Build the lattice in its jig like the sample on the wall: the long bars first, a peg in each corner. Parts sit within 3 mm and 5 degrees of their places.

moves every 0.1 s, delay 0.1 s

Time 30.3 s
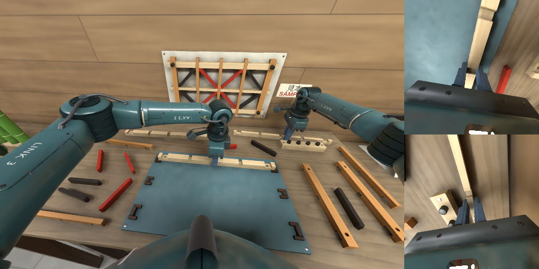C540 R601610373501600501517499599012e600548298 L510607335500600499512501599022e439541313 E500540

hold
L500501500
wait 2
L500501500500500500513
L500500500
L500499500
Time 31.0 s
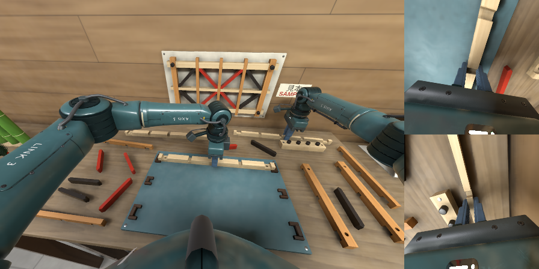C540 R601610373501600501517499599012e600548298 L510607335501600499512501599030e439541313 E500540

R500498500 L500495500
R500485500e501499500 L500484500e498488500
R498470498e506485496 L497474502500500500507
R486465488 L484473513
R472469478 L471480524
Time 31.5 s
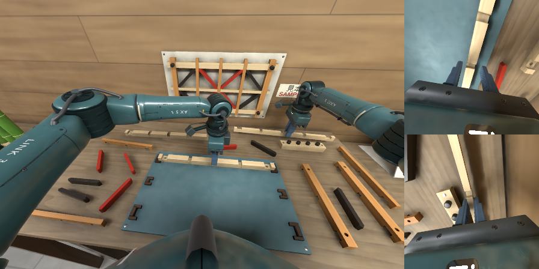C540 R597598370501600502517498598012e603543296 L506597338500600499512501599042e436536313 E500540

R461481470499499499500 L463488532
R456492466 L460496534
R455499465499499500500 L460499534500499500500
R454500465 L459500535
R454501465 L460500534
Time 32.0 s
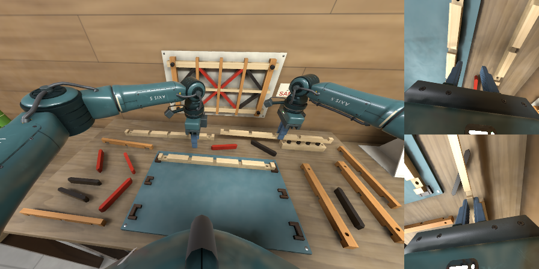C540 R576595355501600501516498599012e611541289 L488595354501600499511501599042e426536311 E500540

R453501465500499500500 L460500534
R453501465 L460499534
R453501465499499500500 L460499534501499500500
R454501465499499500500 L461499533
R454500465e488498512 L465499530
